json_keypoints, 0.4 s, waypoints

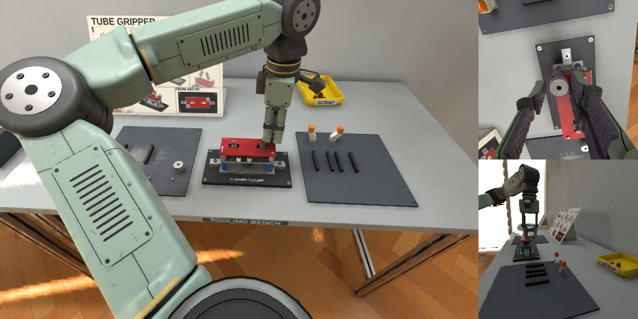R 654 -78 973, 0 0 -100, -98 20 0, 33. Base. Camera 236 1 1319, 68 1 -73, 1 -100 0
{"arm": {"points": [654.6, -77.8, 1092.9, 680.2, -83.4, 972.8, 628.2, -72.6, 972.9]}, "base": [0.0, 0.0, 0.000]}

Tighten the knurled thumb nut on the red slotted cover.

{"arm": {"points": [654.3, -77.0, 1093.0, 673.1, -58.6, 973.0, 634.9, -95.5, 973.1]}}
